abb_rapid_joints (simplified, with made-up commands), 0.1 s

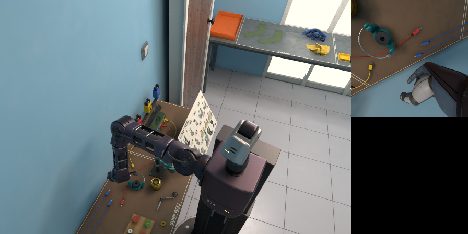R joints 47 94 -118 103 30 -56 26, 82 -577 156, -66 -66 -36, 56 -11 -82, 15, tips 13 20 105, 13 59 106, 5 37 62, -8 34 55, -18 33 50. Torso joints 856. Base. Camera 534 41 1373, -58 -33 -74, -51 86 2
MoveAbsJ [47.1,94.0,-117.9,103.0,30.3,-55.9,26.4], v10, fine, tool0;
g_MoveTo 14.6;
Set_thumb [12.8,20.5,104.6];
Set_index [12.8,58.6,105.6];
Set_middle [5.2,36.7,61.9];
Set_ring [-8.1,33.7,55.3];
Set_little [-18.1,32.6,50.0];
Set_torso [856.0];
Set_base [0.0,0.0,0.0];

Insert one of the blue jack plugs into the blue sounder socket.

MoveAbsJ [47.9,90.0,-116.8,99.8,34.3,-58.6,48.8], v200, fine, tool0;
g_MoveTo 14.8;
Set_thumb [12.7,20.6,104.6];
Set_index [12.5,58.7,105.6];
Set_middle [4.8,36.2,61.9];
Set_ring [-8.2,33.4,54.5];
Set_little [-17.2,33.1,50.1];
Set_base [-0.2,0.0,0.0];
